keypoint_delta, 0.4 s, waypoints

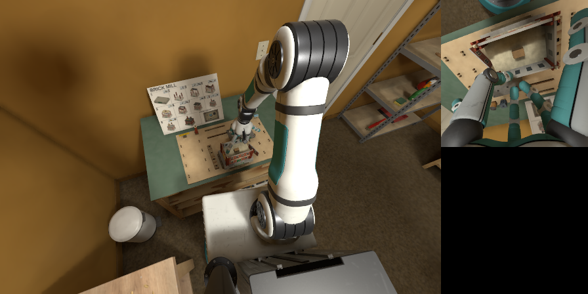R 101 754 510, -4 100 3, -62 -5 79, 19, tips 0 -17 147, 112 -37 130, 10 14 147, -10 14 146, -110 -35 132. Base. Camera 920, 0 86 51, 100 0 0

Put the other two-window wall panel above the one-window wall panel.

R551500497504501513470496477t500500500i501500499m500500500r500500500l497498497 B500500500
